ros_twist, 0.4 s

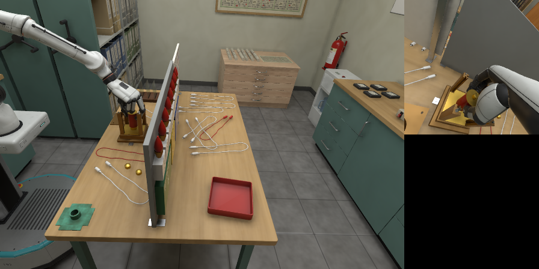R 691 63 129, -2 0 -100, 98 -21 -2, 36, tips 21 39 176, 33 96 178, 9 96 177, -15 61 80, -31 60 73. Base. Camera 993 -990 753, 5 82 -57, 100 -2 6

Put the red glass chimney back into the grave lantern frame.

twist: {linear: {x: -0.001, y: 0.001, z: -0.023}, angular: {x: 0.00, y: 0.00, z: 0.00}}
gripper: {position: 0.021}
thumb: {thumb_x: 0.003, thumb_y: 0.000, thumb_z: 0.000}
index: {index_x: 0.000, index_y: 0.000, index_z: 0.000}
middle: {middle_x: 0.000, middle_y: 0.000, middle_z: 0.000}
ring: {ring_x: 0.000, ring_y: 0.000, ring_z: 0.000}
little: {little_x: 0.000, little_y: 0.000, little_z: 0.000}
cmd_vel: {linear: {x: 0.000, y: 0.000}, angular: {z: 0.000}}
